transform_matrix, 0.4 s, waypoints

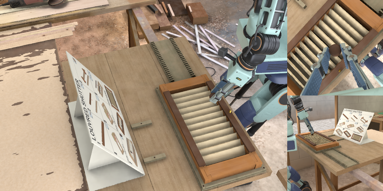R 262 270 125, 38 -14 -91, -31 -95 1, 30. Camera 548 1135 1056, -2 -69 -73, -100 5 -2
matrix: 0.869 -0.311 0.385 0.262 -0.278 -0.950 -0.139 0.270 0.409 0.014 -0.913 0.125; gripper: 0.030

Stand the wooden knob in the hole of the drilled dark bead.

matrix: 0.753 -0.325 0.572 0.201 -0.256 -0.946 -0.200 0.296 0.606 0.005 -0.796 0.112; gripper: 0.018
